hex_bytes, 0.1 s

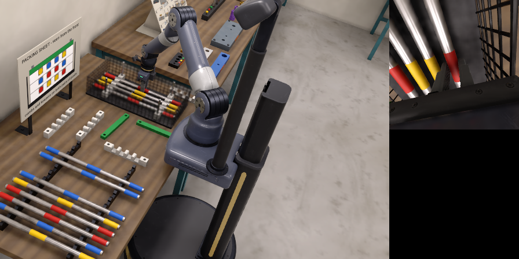R 12 1300 1790, -1 100 0, 35 0 94, 19. Base. Camera 2137, 14 64 76, 98 -21 0

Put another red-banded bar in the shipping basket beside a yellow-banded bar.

80A7FD80C800800800FFF800800800
